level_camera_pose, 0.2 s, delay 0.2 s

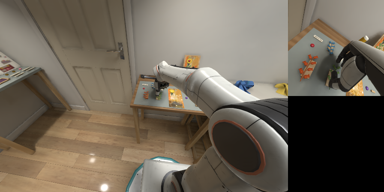R 112 505 580, 1 100 0, 24 -1 97, 20, tips 24 38 155, 24 95 156, 9 62 106, -14 57 94, -30 56 84. Base. Camera 536, 0 69 73, 100 0 0
R528626395501600500524499597020t500500500i500500500m500500500r500500500l500500500 B500500500

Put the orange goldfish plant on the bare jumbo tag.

R516626392500600500480500598020t500500499i500499500
